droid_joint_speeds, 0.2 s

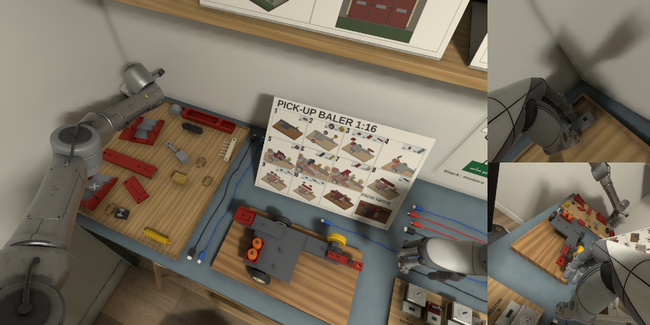R joints 58 57 -42 91 111 -86 -61, 632 -249 149, 0 1 -100, -23 97 1, 40, tips 14 23 134, 25 79 135, 6 79 135, -11 79 131. L joints 55 61 -71 38 58 -63 92, 663 788 24, 5 0 -100, -1 -100 0, 13, tips 16 -35 134, 25 -65 136, 7 -65 135, -11 -46 60. Torso joints 736. Base. Camera 274 -42 852, 42 35 -84, 61 -79 -2

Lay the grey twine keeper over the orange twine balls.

[0.00, 0.00, 0.00, 0.01, 0.00, 0.00, 0.00, 0.62, 0.000, 0.000, 0.000, 0.000, 0.000, 0.000, 0.000, 0.000, 0.000, 0.000, 0.000, 0.000, -0.04, 0.10, 0.03, 0.20, -0.03, -0.01, 0.07, 1.00, 0.000, 0.000, 0.000, 0.000, 0.000, 0.000, 0.000, 0.000, 0.000, 0.000, 0.000, 0.000, 0.000, 0.000, 0.000, 0.00]
